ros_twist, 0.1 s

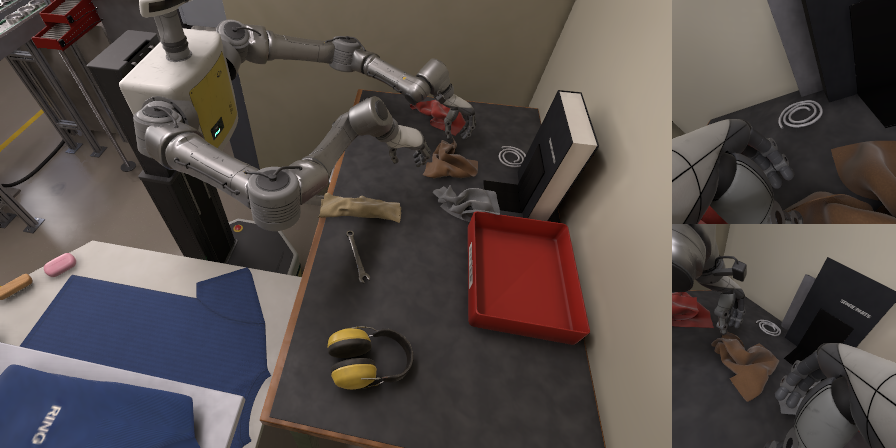R 695 1 1051, 3 19 -98, 96 27 8, 44, tips 14 21 134, 25 81 136, 7 81 135, -11 82 131. L 855 243 969, 6 -20 -98, -95 -31 0, 34, tips 15 -26 134, 25 -76 135, 6 -76 135, -11 -76 131. Base. Camera 687 -881 1820, -14 61 -78, 98 22 -1

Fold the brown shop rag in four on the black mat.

right_twist: {linear: {x: 0.000, y: 0.000, z: 0.000}, angular: {x: 0.00, y: 0.00, z: 0.00}}
right_gripper: {position: 0.044}
right_thumb: {thumb_x: 0.000, thumb_y: 0.000, thumb_z: 0.000}
right_index: {index_x: 0.000, index_y: 0.000, index_z: 0.000}
right_middle: {middle_x: 0.000, middle_y: 0.000, middle_z: 0.000}
right_ring: {ring_x: 0.000, ring_y: 0.000, ring_z: 0.000}
left_twist: {linear: {x: -0.002, y: 0.006, z: -0.067}, angular: {x: 0.00, y: 0.00, z: 0.00}}
left_gripper: {position: 0.033}
left_thumb: {thumb_x: 0.000, thumb_y: 0.000, thumb_z: 0.000}
left_index: {index_x: 0.000, index_y: 0.000, index_z: 0.000}
left_middle: {middle_x: 0.000, middle_y: 0.000, middle_z: 0.000}
left_ring: {ring_x: 0.000, ring_y: 0.000, ring_z: 0.000}
cmd_vel: {linear: {x: 0.000, y: 0.000}, angular: {z: 0.00}}
